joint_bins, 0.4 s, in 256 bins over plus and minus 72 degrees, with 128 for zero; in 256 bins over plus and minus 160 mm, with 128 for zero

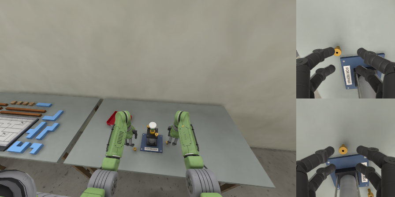R joints -5 0 54 46 145 121 -27, 547 -124 101, 1 12 -99, -99 15 0, 39, tips 18 -27 146, 18 27 147, -18 27 147, -18 -27 146. L joints 0 -5 46 65 137 135 -57, 507 164 103, -1 -12 -99, 99 -15 1, 39, tips 18 27 147, 18 -27 147, -18 -27 146, -18 28 146. Torso joints 837. Base. Camera 119 8 844, 76 7 -64, 10 -100 0

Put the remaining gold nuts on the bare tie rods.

130 136 115 121 136 114 121 78 128 128 128 128 128 128 128 128 128 128 128 128 130 123 118 136 137 114 146 78 128 128 128 128 128 128 128 128 128 128 128 128 128 128 128 128
